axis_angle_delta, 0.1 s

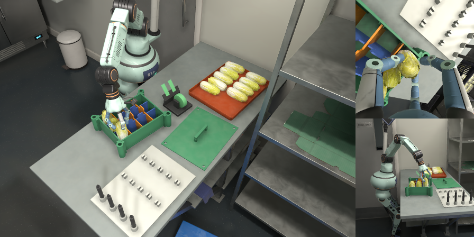R 388 -545 157, 31 -14 -94, 9 -98 18, 43, tips 0 -34 146, 18 10 143, -29 18 147. Base. Camera 1125 -1050 1152, -42 53 -74, 78 63 1

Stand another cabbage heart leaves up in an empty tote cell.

position: 0.0 0.1 -2.3; rotation: -0.87 -0.50 0.04 0.1; gripper: 2.8; thumb: 0.0 1.0 -0.3; index: 0.0 0.0 0.0; middle: 1.0 -1.3 -0.4
base: 0.0 0.0 0.0
